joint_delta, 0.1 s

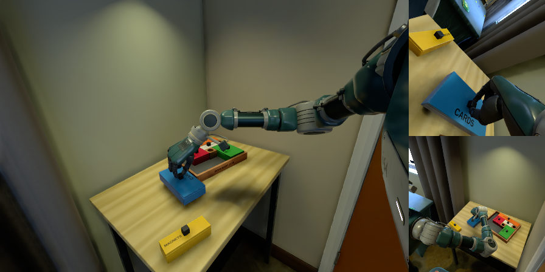R joints 37 50 -46 96 75 -51 -51, 571 -165 838, 32 -5 -95, 29 95 5, 4, tips 15 31 124, 16 57 126, 6 43 69, -9 40 62, -20 38 57. Torso joints 696. Base. Camera 164 218 1211, 55 -74 -39, -81 -58 -6

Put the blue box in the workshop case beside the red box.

R516521514537481477570496t501512497i502488496m500500500r500500500l501501500 B500500500
